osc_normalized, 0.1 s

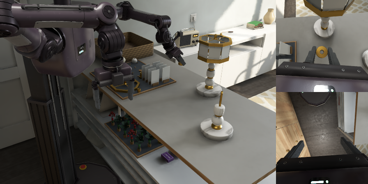R 383 -278 1121, 0 0 -100, 69 72 0, 110. L 489 468 978, 45 41 -80, 66 -75 -2, 34. Base. Camera 710 -1023 1594, -27 83 -48, 95 31 -1

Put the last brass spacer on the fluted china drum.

[0.003, -0.001, -0.001, 0.000, 0.000, 0.000, -1.00, 0.131, -0.144, 0.019, -0.005, -0.012, -0.126, 0.55, 0.000, 0.000, 0.000]
